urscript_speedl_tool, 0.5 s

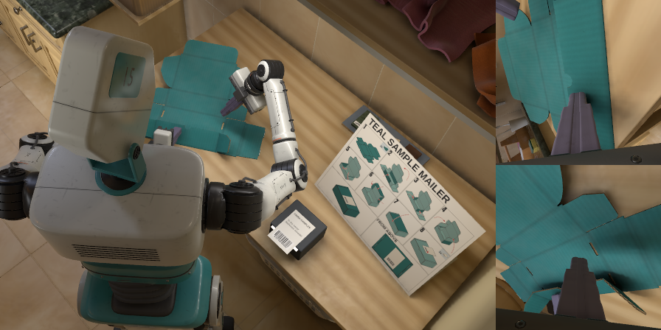R -41 1356 958, -50 87 8, 52 37 -77, 0. L -195 1397 908, 19 54 82, -11 84 -53, 0. Base. Camera 1430, 2 87 49, 100 -2 0

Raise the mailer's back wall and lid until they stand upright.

speedl(in_tool([0.062, 0.016, -0.050, 0.40, -0.21, 0.57]), a=5) # right
rq_move(254) # right
speedl(in_tool([0.000, 0.000, 0.000, 0.00, 0.00, 0.00]), a=5) # left
rq_move(254) # left
set_base([0.000, 0.000, 0.000])
